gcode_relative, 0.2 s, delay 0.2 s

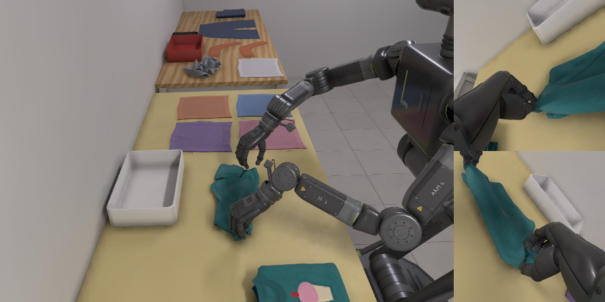R 541 -116 68, 5 3 -100, 91 40 6, 30, tips 15 24 124, 21 69 125, 4 69 125, -12 70 121, -28 72 109. L 595 191 42, 7 1 -100, -99 -14 -7, 0, tips 14 -42 125, 23 -54 127, 3 -48 125, -13 -47 122, -27 -49 109. Base. Camera 634 998 823, 0 -85 -53, -100 2 -3

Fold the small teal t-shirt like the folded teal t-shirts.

T1 G91 G1 X26.8 Y6.8 Z1.5 A-0.3 B0.9 C-1.2 S30.2
